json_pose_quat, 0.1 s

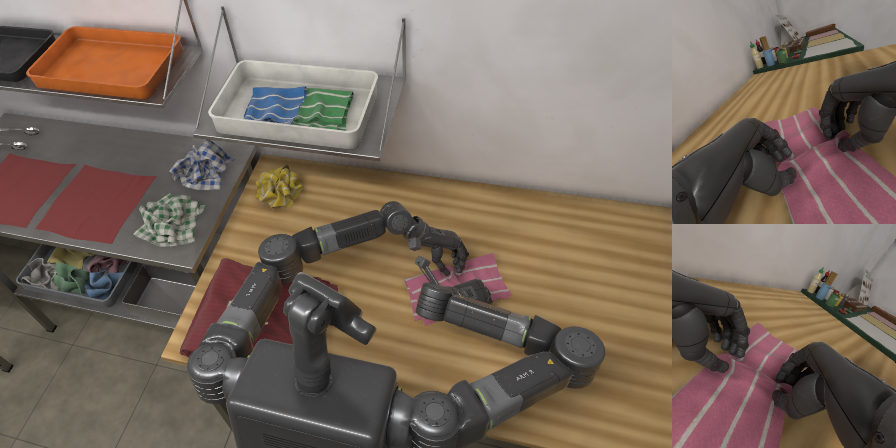R 487 -245 16, 29 5 -96, 56 -82 13, 15, tips 16 33 124, 21 62 125, 4 64 125, -12 65 122, -28 65 109. L 568 -195 18, -27 -29 -92, -47 87 -13, 17, tips 15 -31 124, 21 -62 125, 4 -63 125, -12 -63 120, -28 -65 109. Base. Camera -298 -257 1293, 58 25 -78, 27 -96 -10
{"right": {"position": [0.487, -0.245, 0.016], "rotation": [0.023, 0.942, 0.302, 0.146], "gripper": 0.015, "thumb": [0.016, 0.033, 0.124], "index": [0.021, 0.062, 0.125], "middle": [0.004, 0.064, 0.125], "ring": [-0.012, 0.065, 0.122], "little": [-0.028, 0.065, 0.109]}, "left": {"position": [0.568, -0.195, 0.018], "rotation": [0.167, 0.229, -0.953, 0.110], "gripper": 0.017, "thumb": [0.015, -0.031, 0.124], "index": [0.021, -0.062, 0.125], "middle": [0.004, -0.063, 0.125], "ring": [-0.012, -0.063, 0.120], "little": [-0.028, -0.065, 0.109]}, "base": [0.000, 0.000, 0.000]}

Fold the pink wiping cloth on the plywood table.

{"right": {"position": [0.487, -0.244, 0.014], "rotation": [0.018, 0.943, 0.301, 0.142], "gripper": 0.029, "thumb": [0.015, 0.022, 0.125], "index": [0.021, 0.065, 0.125], "middle": [0.004, 0.070, 0.126], "ring": [-0.012, 0.067, 0.122], "little": [-0.028, 0.069, 0.109]}, "left": {"position": [0.568, -0.195, 0.014], "rotation": [0.169, 0.229, -0.953, 0.108], "gripper": 0.023, "thumb": [0.014, -0.026, 0.124], "index": [0.021, -0.066, 0.125], "middle": [0.004, -0.066, 0.125], "ring": [-0.013, -0.077, 0.123], "little": [-0.028, -0.068, 0.109]}}
